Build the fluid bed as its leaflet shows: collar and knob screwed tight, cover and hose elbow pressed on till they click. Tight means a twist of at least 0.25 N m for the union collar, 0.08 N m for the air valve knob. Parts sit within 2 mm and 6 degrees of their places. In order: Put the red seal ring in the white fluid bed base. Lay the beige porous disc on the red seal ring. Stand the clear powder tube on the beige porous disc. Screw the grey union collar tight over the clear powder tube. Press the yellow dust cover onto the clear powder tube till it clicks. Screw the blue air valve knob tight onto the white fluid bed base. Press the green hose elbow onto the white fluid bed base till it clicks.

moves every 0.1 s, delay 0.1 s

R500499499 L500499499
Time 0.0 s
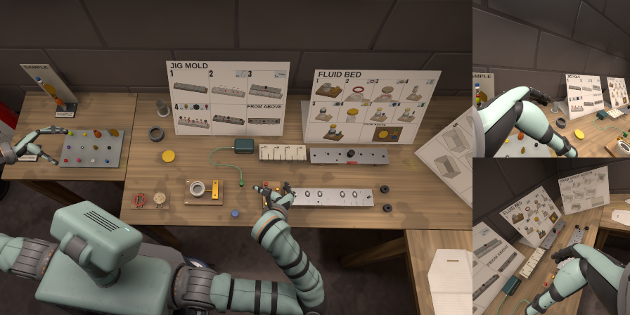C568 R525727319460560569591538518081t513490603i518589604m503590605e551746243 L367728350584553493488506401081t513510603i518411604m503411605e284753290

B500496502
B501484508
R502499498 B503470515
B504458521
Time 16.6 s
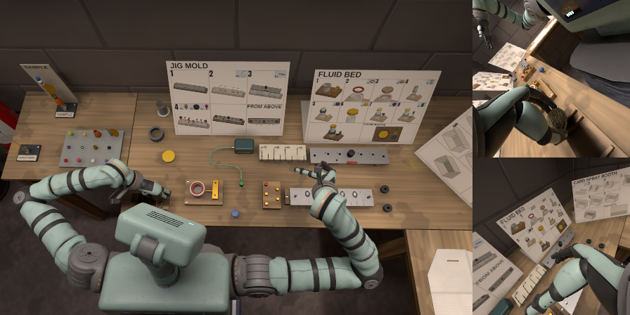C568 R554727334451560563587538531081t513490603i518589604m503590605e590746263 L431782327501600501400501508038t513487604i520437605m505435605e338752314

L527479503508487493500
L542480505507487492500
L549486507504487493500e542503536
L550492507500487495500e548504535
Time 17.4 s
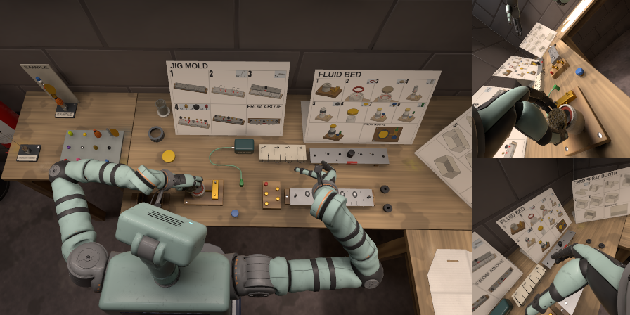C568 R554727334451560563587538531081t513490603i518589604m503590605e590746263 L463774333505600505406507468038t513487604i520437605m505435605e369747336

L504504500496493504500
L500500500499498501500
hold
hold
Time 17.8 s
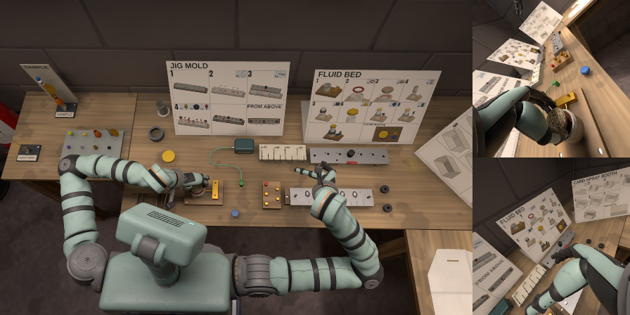C568 R554727334451560563587538531081t513490603i518589604m503590605e590746263 L465776333500600500409500459038t513487604i520437605m505435605e372745338

hold
hold
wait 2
L500502498
L500505497
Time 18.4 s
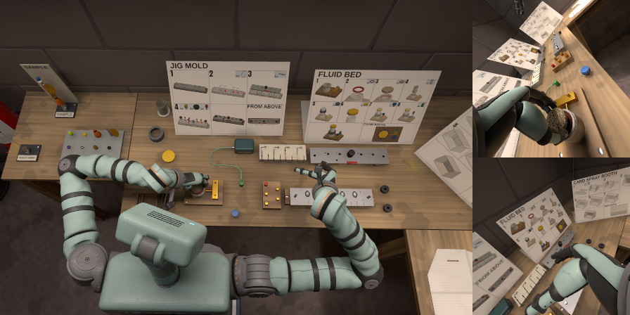C568 R554727334451560563587538531081t513490603i518589604m503590605e590746263 L465777333500600500409500459038t513487604i520437605m505435605e372745338

L499506498
L499505499t500494499i500503500m500504499
L499503499t500498500i500501500m500501500
Lt500501500i500499500m500499500
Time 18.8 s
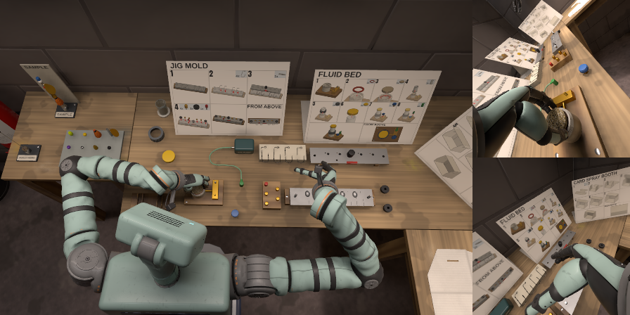C568 R554727334451560563587538531081t513490603i518589604m503590605e590746263 L465779333500600500409500459039t513487604i520437605m505435605e372747338

Lt500501500i500498500m500498500
Lt500501500i500498500m500497500
Lt500502500i500497500m500497500
Lt500505500i500494500m500494500
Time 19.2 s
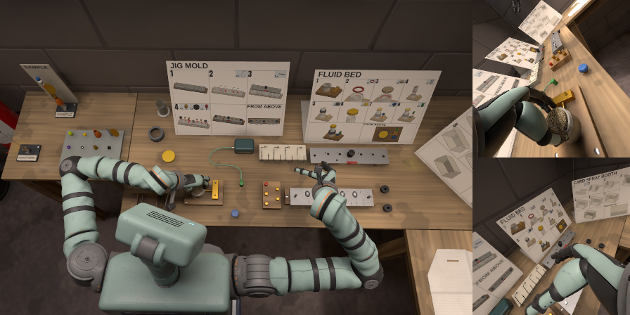C568 R554727334451560563587538531081t513490603i518589604m503590605e590746263 L465780333500600500409500459043t513489604i520434605m505433605e372747338

Lt500505500i500493500m500495500
hold
hold
hold
hold
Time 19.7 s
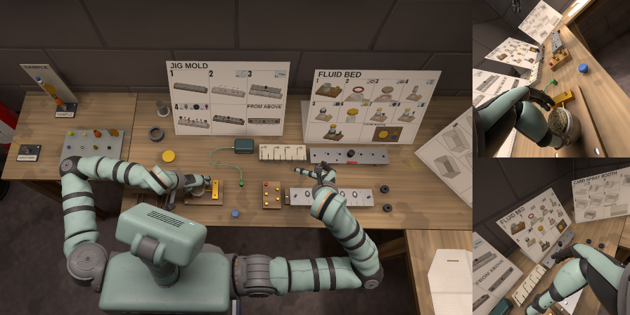C568 R554727334451560563587538531081t513490603i518589604m503590605e590746263 L465780333500600500409500459053t512494604i520428605m505428605e372747338

L498493498500497499500
L495487498501494498500t500502500i500498500m500498500
L487484500502490497500t500504500i500496500m500495500
L479483503502486497500m500496500
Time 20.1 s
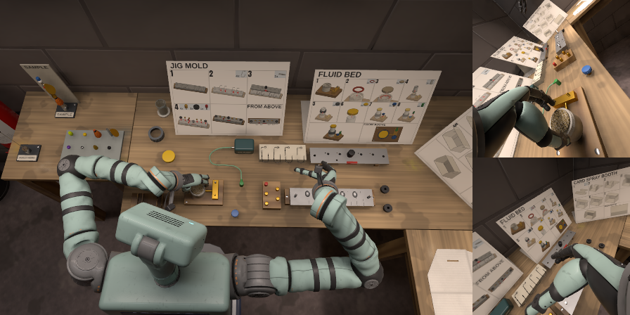C568 R554727334451560563587539531081t513490603i518589604m503590605e590746263 L463775333503600502413503451057t512495605i520426605m505426605e369744337

L473483511502483496500
L470484521501483496500
L470487527501483496500
L472489530501483495500
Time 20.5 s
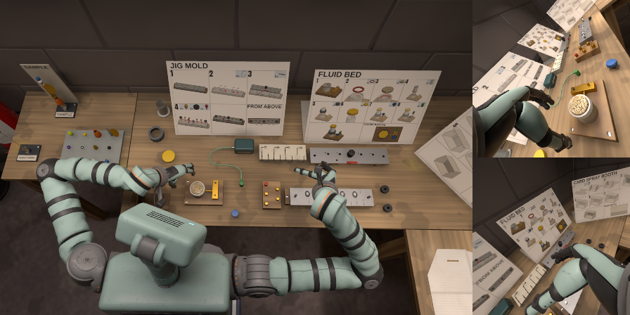C568 R554727333451560563587538531081t513490603i518589604m503590605e590746263 L451769342509599505429510430061t512497605i520424605m505424605e357738330

L475491533501483495500
L476493534501484495500
L477494535501484495500
L478495535501483495500
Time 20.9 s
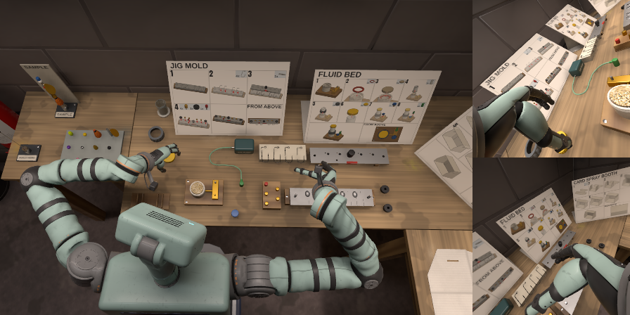C568 R554727334451560563587538531081t513490603i518589604m503590605e590746263 L440766357515598509450515415061t512497604i520424605m505424605e348739325

L479496536501483495500
L480497536500483495500
L481498537500483494500
L483498538500484494500
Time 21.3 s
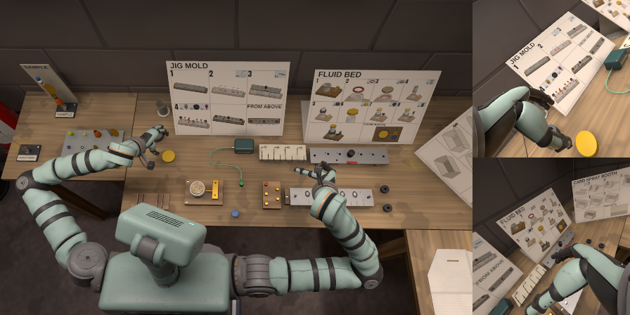C568 R554727334451560563587538531081t513490603i518589604m503590605e590746263 L431765374521597513475518405061t512497604i520424605m505424605e346740323

L484498538500484494500
L485500538500483494500
L486501539499484494500
L488502539499484493500
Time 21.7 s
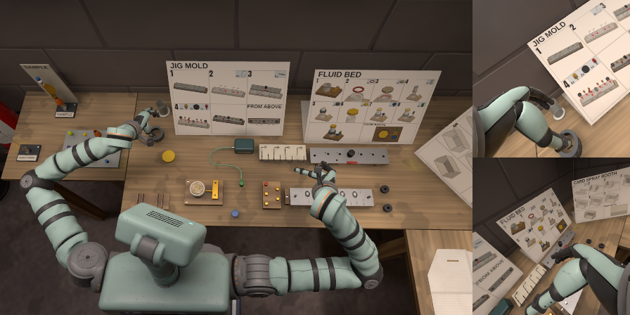C568 R554727334451560563587538531081t513490603i518589604m503590605e590746263 L425765392526595516501517401061t512497604i520424605m505424605e349742325

L491503539499484493500
L493504538499484493500
L497504535499484493500
L501505530498484493500
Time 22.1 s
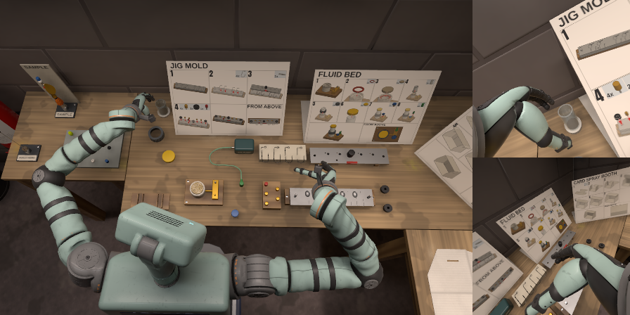C568 R554727334451560563587538531081t513490603i518589604m503590605e590746263 L421768409532593521527512404061t512497604i520424605m505424605e357745331

L505506523498484492500
L507506516498484492500
L508504510498485493500
L507503505498486493500
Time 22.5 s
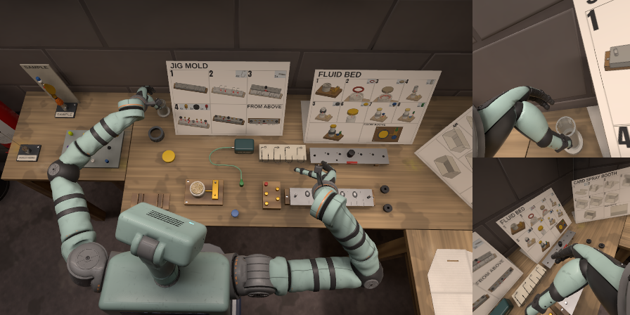C568 R554727334451560563587538531081t513490603i518589604m503590605e590746263 L424770418537589525550503413061t512497604i520424605m505424605e366747335

L503501501498491495500
hold
hold
hold
hold
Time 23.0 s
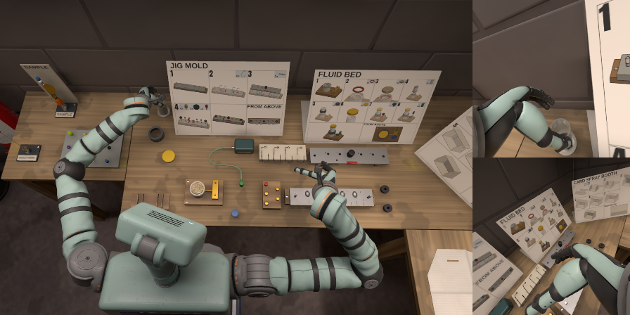C568 R554727334451560563587538531081t513490603i518589604m503590605e590746263 L425771419539588526556500417061t512497604i520424605m505424605e368747336

L500507499
L500515499501500500500
L499518499
L499517498
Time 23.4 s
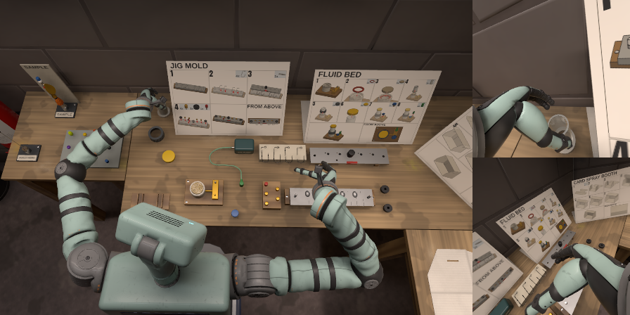C568 R554727334451560563587538531081t513490603i518589604m503590605e590746263 L425777419539588527556500417061t512497604i520424605m505424605e367750336

L499515498
L499512499
L499509499
L499506499
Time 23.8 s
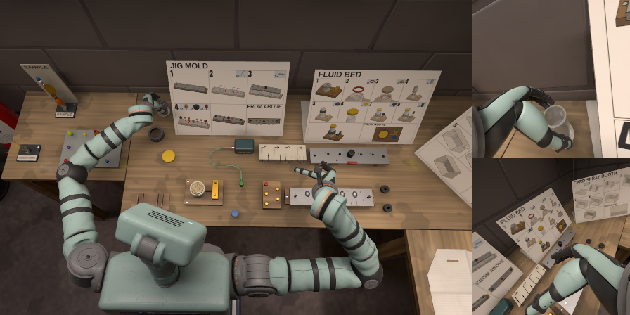C568 R554727334451560563587538531081t513490603i518589604m503590605e590746263 L425783419539588527556500417061t512497604i520424605m505424605e367753335

hold
hold
Lt500497500i500504500m500503500
Lt500495500i500506500m500505500
Lt500495500i500506500m500505500
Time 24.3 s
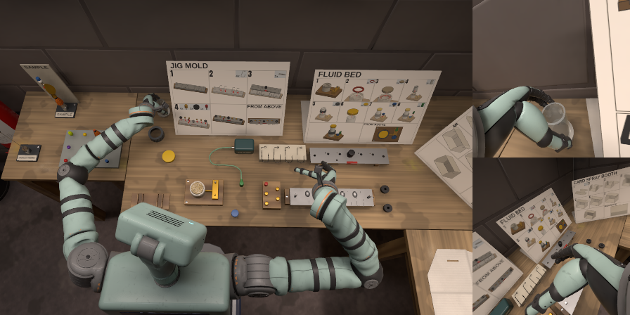C568 R554727334451560563587538531081t513490603i518589604m503590605e590746263 L425784419539588527556500417058t512496604i520426605m505425605e367754335

Lt500495500i500506500m500505500
Lt500496500i500505500m500505500
Lt500496500i500505500m500505500
L499499498t500496500i500505500m500505500
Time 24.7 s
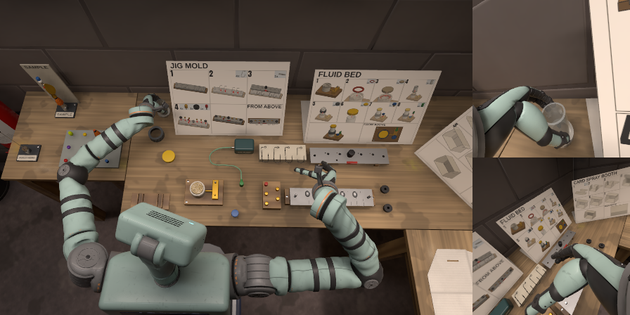C568 R554727334451560563587538531081t513490603i518589604m503590605e590746263 L425784419539588527556500417046t513491605i520433605m505431605e367754335

Lt500496500i500505500m500505500
Lt500496500i500505500m500505500
Lt500496500i500502500m500504500
L499497499t500501500i500499500m500505500
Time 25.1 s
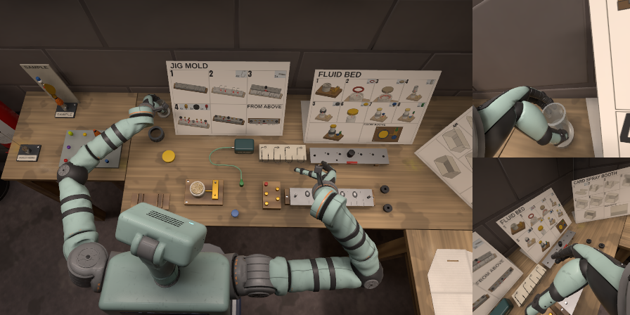C568 R554727334451560563587538531081t513490603i518589604m503590605e590746263 L425784418539588527556500417037t512487605i520438605m505437605e367754335

L499491499t500495500i499502500m500501500
L499485499t501489498i499505499m500503499
L499482499
L499482499t501492499
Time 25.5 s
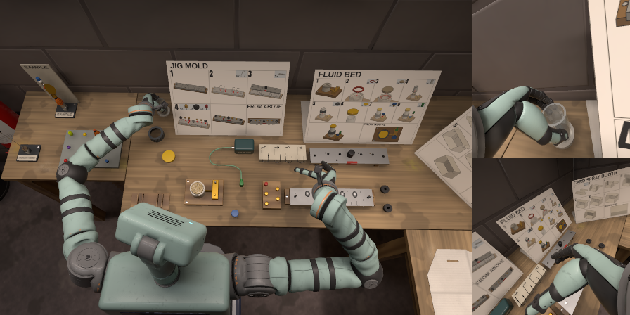C568 R554727334451560563587538531081t513490603i518589604m503590605e590746263 L425780419539588527556500417036t513486604i520438605m505438605e367752336

L499488499t500492499m500504499
Lt500491499
hold
hold
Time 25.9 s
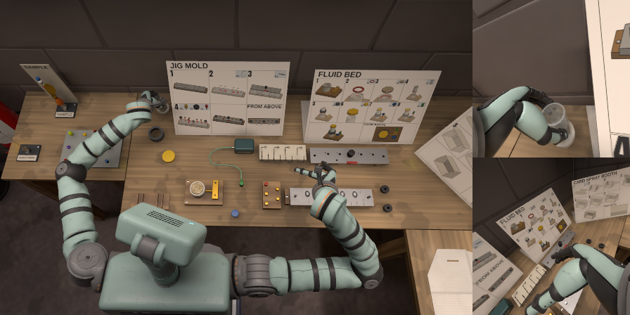C568 R554727334451560563587538531081t513490603i518589604m503590605e590746263 L425777419539588527556500417036t512486604i520438605m505438605e367750336

L494491493503505504500i500505499m500505498
L490482485505509508500t501490498
L491477473506510508500t501489498i499506499
L495476461506510508500t501487498m500505499
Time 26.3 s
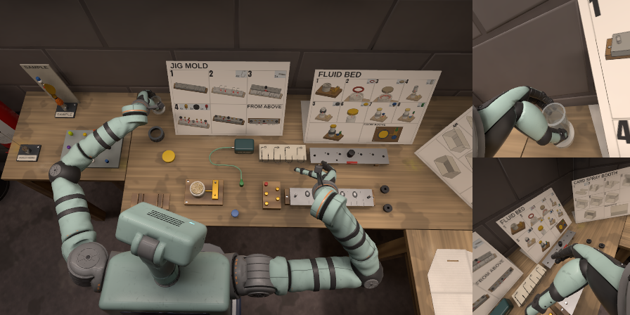C568 R554727334451560563587538531081t513490603i518589604m503590605e590746263 L422771412534590529547511412035t512486604i520439605m505438605e360748333

L501478454506510509500i499506499
L507482451506510508500e482487489
L512487449506510508500m500506498
L515490449505510508500
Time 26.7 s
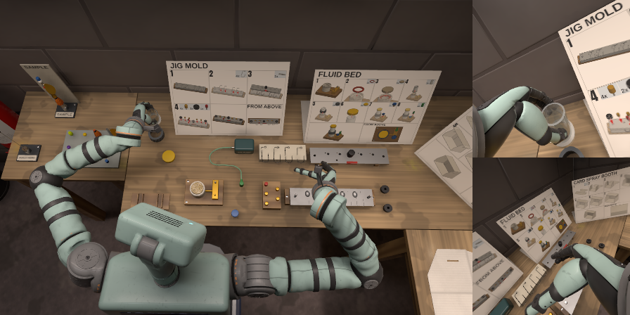C568 R554727333451560563587538531081t513490603i518589604m503590605e590746263 L425763391527590534531526408035t512486604i520438605m505438605e352743327

L517492450505510507500
L519493450505511507500
L521494450503512505500
L522496451499512502500
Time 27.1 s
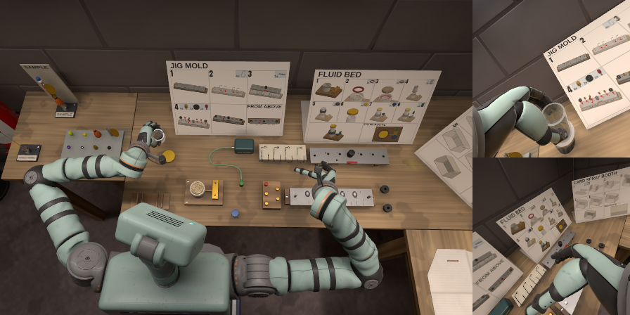C568 R554727334451560563587538531081t513490603i518589604m503590605e590746263 L434761370523590537513535407035t512486604i520438605m505438605e352739327

L523497453494513500500
L525499454491514498500
L526500456490515497500
L528501457489515497500
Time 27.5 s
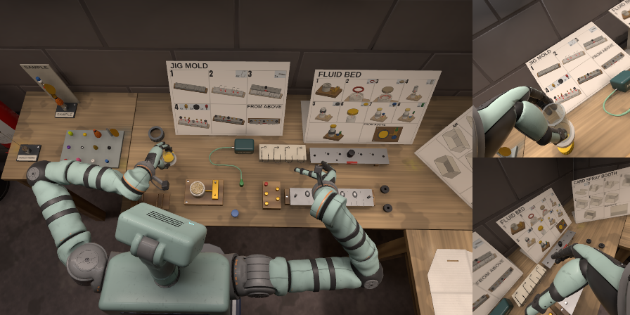C568 R554727334451560563587538531081t513490603i518589604m503590605e590746263 L445761350531592522494525403035t512486604i520438605m505438605e356736330

L530503461489515497500
L531505467490515496500
L529506476491514496500
L525507486490514497500
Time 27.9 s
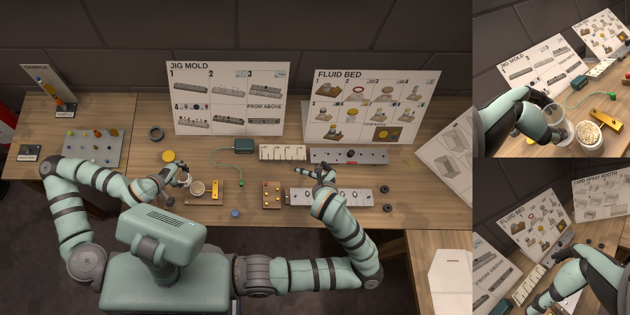C568 R554727334451560563587538531081t513490603i518589604m503590605e590746263 L459763335538592501473512404035t512486604i520438605m505438605e365738335

L519506494490515497500
L512504500491514496500
L505502501494508497500
L501500500498503498500
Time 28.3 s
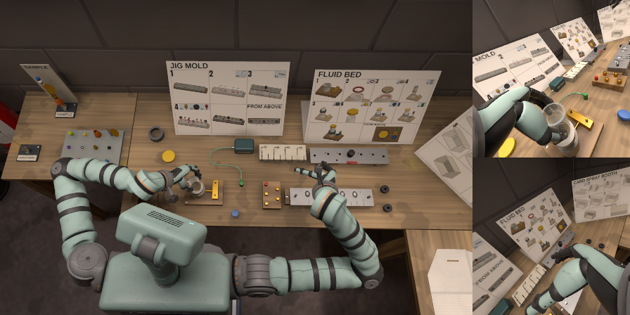C568 R554727334451560563587538531081t513490603i518589604m503590605e590746263 L465766334540590482457502410035t512486604i520438605m505438605e366747335

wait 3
L499498499
hold
hold
L498501499
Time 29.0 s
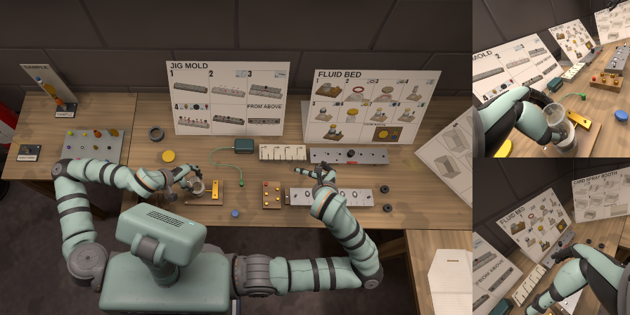C568 R554727334451560563587538531081t513490603i518589604m503590605e590746263 L465766334541590482456502410035t512486604i520438605m505438605e366748335

L497503499
L498504499
L499504499
L499504499
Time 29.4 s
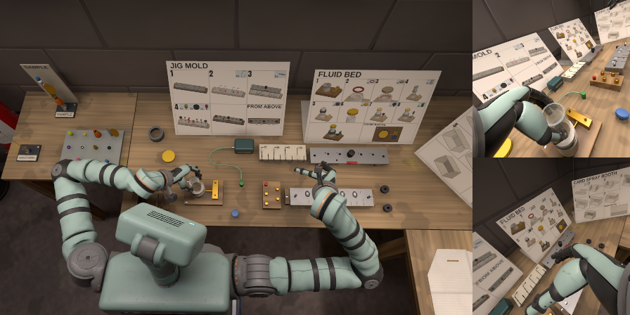C568 R554727334451560563587538531081t513490603i518589604m503590605e590746263 L464768334541590482456502410035t512486604i520438605m505438605e365750335

L499503499t501491498i500505499m500504499
L499501499t500497500i500502500m500501500
Lt500501500i500499500m500499500
Lt500501500i500498500m500499500
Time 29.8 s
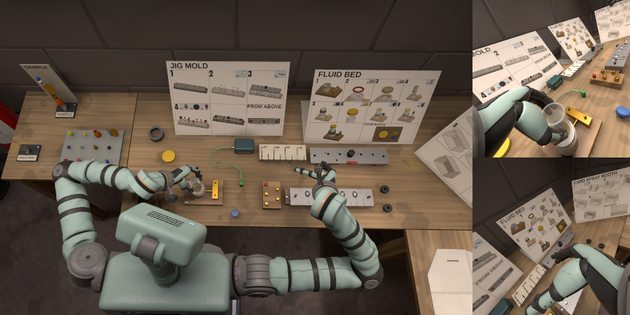C568 R554727334451560563587538531081t513490603i518589604m503590605e590746263 L464769334541590482456502410036t513487604i520438605m505438605e365751335

Lt500501500i500498500m500498500
Lt500502500i500498500m500498500
Lt500506500i500494500m500494500
Lt500509500i500490500m500490500
Lt500507500
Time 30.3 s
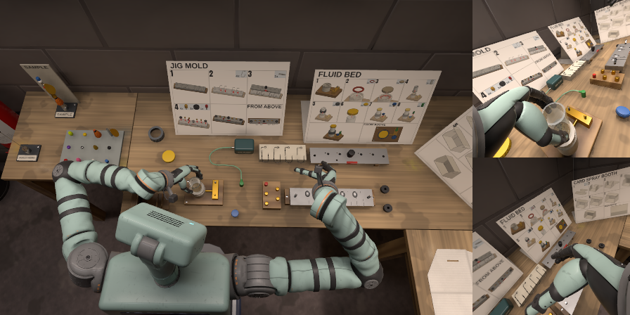C568 R554727334451560563587538531081t513490603i518589604m503590605e590746263 L464769334541590482456502410050t513493604i521431605m505431605e365751335

Lt500503500
Lt500501500
hold
L499499499
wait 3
R499495498e500495497 L499495498e500494499
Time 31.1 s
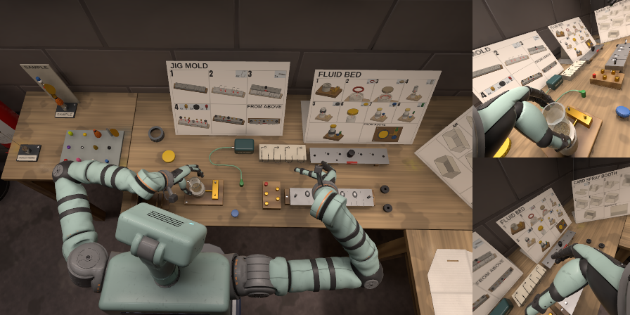C568 R554727334451560563587538531081t513490603i518589604m503590605e590746263 L464770334541590482456502410058t512496604i520426605m505426605e365751335

R499489497e500487492 L499489498e498483496
R499482496501500500500e500479489 L499483498501500500500e497475492
R499478496e500474488 L499479497e497471490
R499476497e500471490 L499476497e497469490
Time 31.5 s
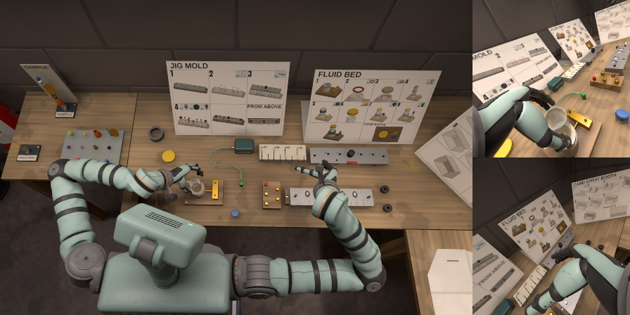C568 R554722333451560563587538531081t513490603i518589604m503590605e590738258 L465764334541590483456502410058t512496604i520426605m505426605e364740332

R499474498e499469492 L499474499e497469491
R499478499e499473493 L499478500e498475491
R499479500e500475493 L498479500e498477491
R498479499e500476493 L499480500e498478492
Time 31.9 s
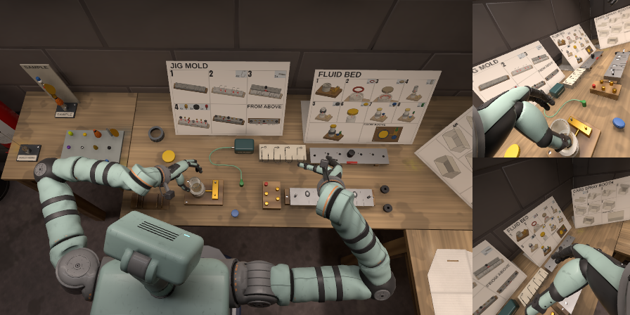C568 R554712332451560563587538531081t513490603i518589604m503590605e590725255 L465754334541590483456502410058t512496604i520426605m505426605e363727328

R498481498e500478494 L499482499e499480493
R499482499e500478494 L499482498e499481493
R499482500e500478494 L499481499e499480493
R499481499e500478494 L499482500e499480493
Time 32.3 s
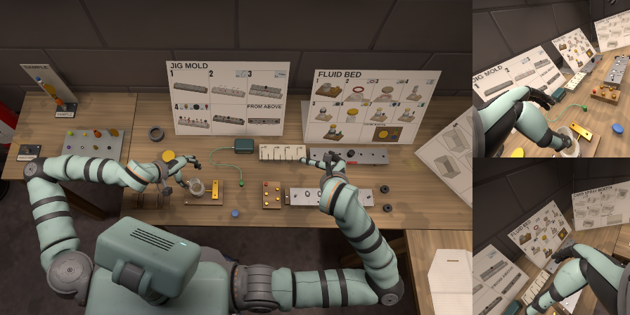C568 R554704333451560563587538532081t513490603i518589604m503590605e590715252 L465746334541590483456502410058t512496604i520426605m505426605e362718325

R499481499e500478494 L499482499e499481493
R499478499e499474494 L498478499e500478493
R499478499e499475495 L498479499e500478494
R499483499e500480496 L499484499e500482495
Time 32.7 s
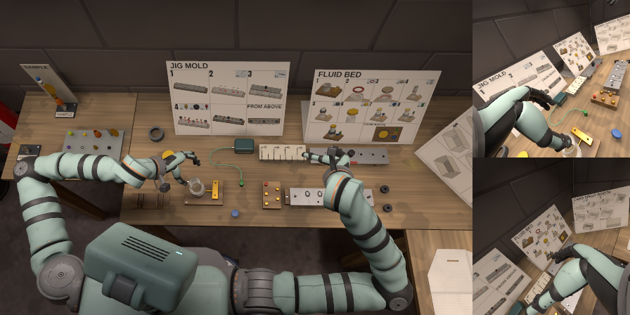C568 R554695333451560563587538532081t513490603i518589604m503590605e589704250 L464737334541590483456502410058t512496604i520426605m505426605e362708322

R499483499e500480496 L499483500e500482495
R499481499e500477496 L499481500e500480495
R499480499e499476496 L499480499e500479495
R499480499e499477496 L499481499e500480495
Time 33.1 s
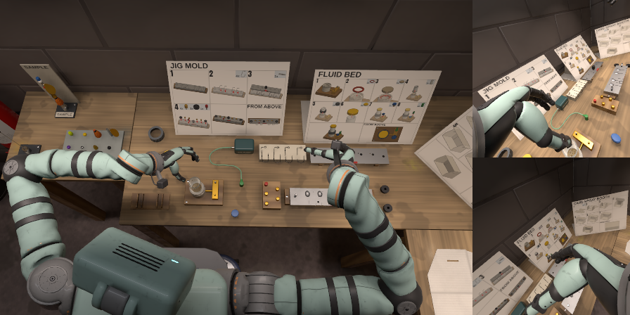C568 R554688333451560563587539531081t513490603i518589604m503590605e589694248 L465730334541590482456502410058t512496604i520426605m505426605e362699319

R498480499e499476497 L499481499e500479496
R498481500e499477497 L499481499e500480496
R499484500e500480498 L498484500e500482496
R499487500e500481497 L498487500e500483496
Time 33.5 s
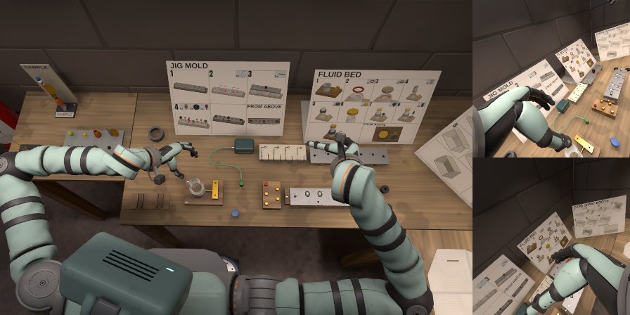C568 R554680333451560563587538531081t513490603i518589604m503590605e589685246 L465722334541590483456502410058t512496604i520426605m505426605e362690318

R499491499 L499492499499500500500e501490498
Le502497500
R499498499499500500500
hold
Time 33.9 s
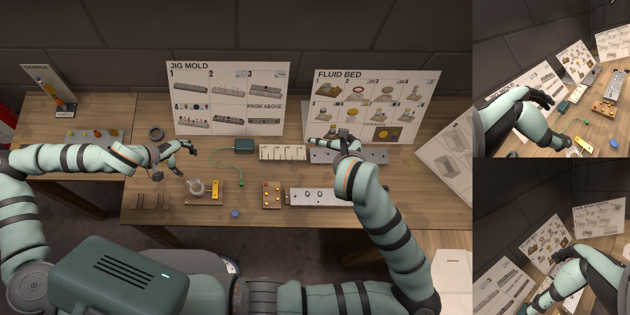C568 R554678333451560563587539531081t513490603i518589604m503590605e589681246 L465720334540590482456501410058t512496604i520426605m505426605e362688317

hold
hold
L493502505506496503500t500503500i500496500m500496500
L487508514512492507500t500509500i500491500m500491500
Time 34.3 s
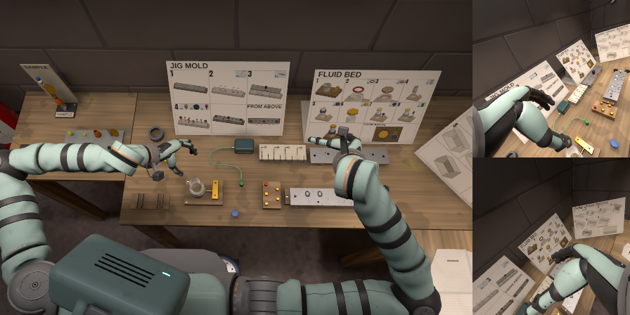C568 R554677334451560563587539531081t513490603i518589604m503590605e589681246 L464720335540590483457502410058t512496604i520426605m505426605e362687317

L481516522514490508500
L476523529515490507500i499495500
L473527532516490505500m500498500
L472530532516490505500
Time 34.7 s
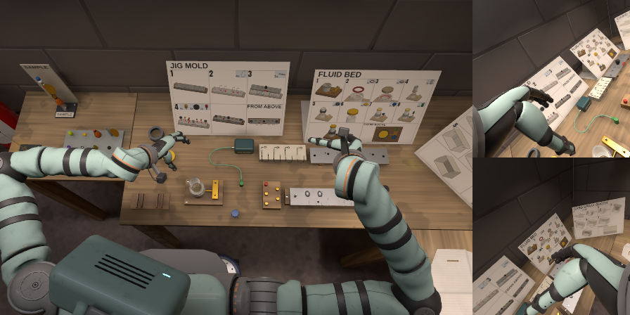C568 R554677333451560563587539531081t513490603i518589604m503590605e589681246 L455729347530595508469518407076t512505604i520417605m505417605e359693315

L473532531516490504500
L474532530516490503500
L475534530516490503500e496532490
L475535530515491502500e498529490
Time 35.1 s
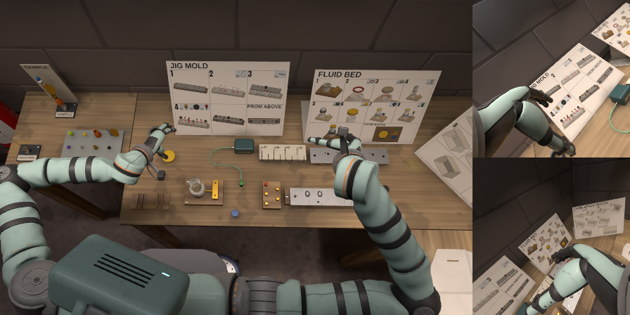C568 R554677334451560563587539531081t513490603i518589604m503590605e589681246 L443743362522592534481538409076t512505604i520417605m505417605e356706312

L475535530505492501500e499518494
L476536531493493501500e502507500
L476536532488493501500e506501504
L476536532487493501500
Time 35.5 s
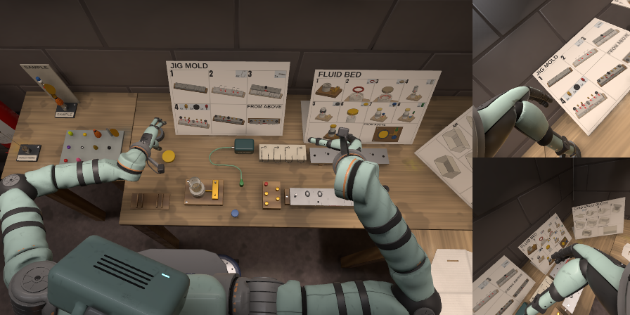C568 R554677333451560563587539531081t513490603i518589604m503590605e589681246 L433760376515592537491539408076t512505604i520417605m505417605e357711311

L477534530486493502500
L480533526486493503500
L484529522487493504500
L487524517488493505500
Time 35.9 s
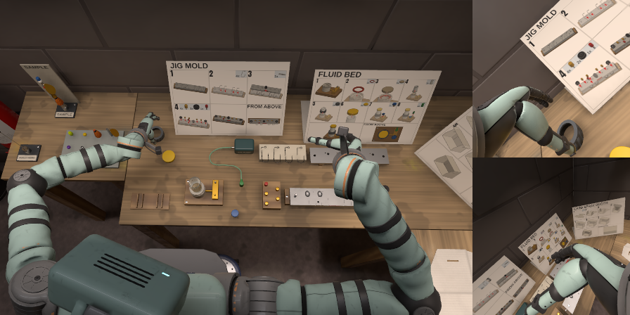C568 R554677334451560563587539531081t513490603i518589604m503590605e589681246 L423776388509598518500518402076t512505604i520417605m505417605e365712315

L492517511488493505500
L496511506489493506500e527496510
L498504502493496504500
hold
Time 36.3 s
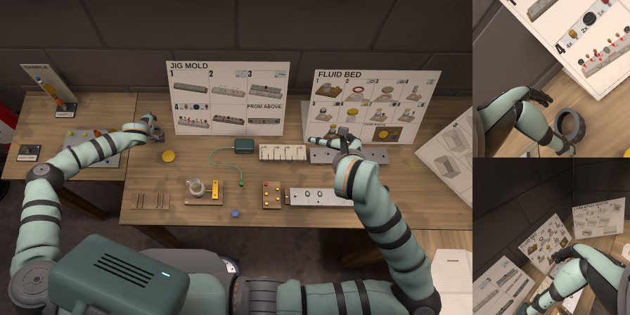C568 R554677334451560563587539531081t513490603i518589604m503590605e589681246 L420784392500600501509501400076t512505604i520417605m505417605e374711319

hold
hold
hold
hold
